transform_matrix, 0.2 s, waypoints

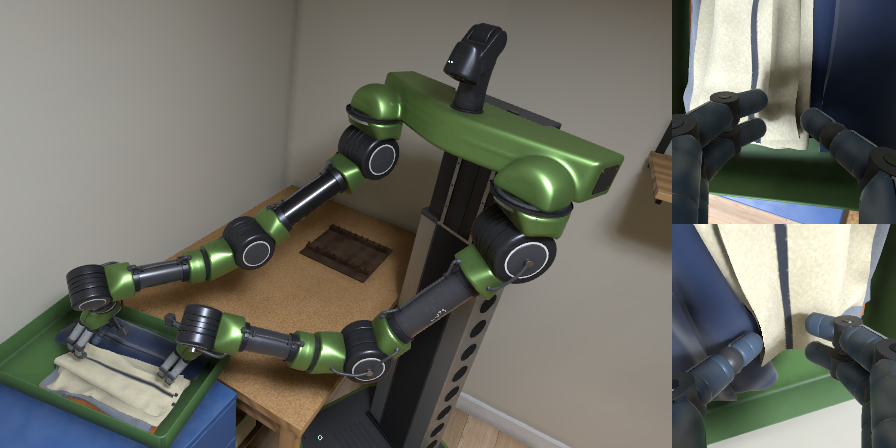R 770 -311 70, 35 -14 -93, 80 56 22, 29, tips 0 -24 146, 12 23 146, -12 22 147. L 622 -141 78, 38 -27 -89, -81 -56 -18, 23, tips 0 21 145, 12 -20 146, -12 -20 147. Base. Camera 798 576 939, -54 -66 -52, -82 56 13
right matrix: -0.489 0.799 0.349 0.770 0.817 0.560 -0.139 -0.311 -0.307 0.217 -0.927 0.070; gripper: 0.029; thumb: 0.000 -0.024 0.146; index: 0.012 0.023 0.146; middle: -0.012 0.022 0.147
left matrix: 0.451 -0.807 0.381 0.622 -0.783 -0.563 -0.266 -0.141 0.429 -0.178 -0.885 0.078; gripper: 0.023; thumb: 0.000 0.021 0.145; index: 0.012 -0.020 0.146; middle: -0.012 -0.020 0.147
base: 0.000 0.000 0.000

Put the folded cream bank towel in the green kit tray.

right matrix: -0.487 0.806 0.336 0.769 0.814 0.558 -0.158 -0.311 -0.315 0.197 -0.928 0.070; index: 0.012 0.023 0.147; middle: -0.012 0.023 0.147
left gripper: 0.024; middle: -0.012 -0.020 0.146
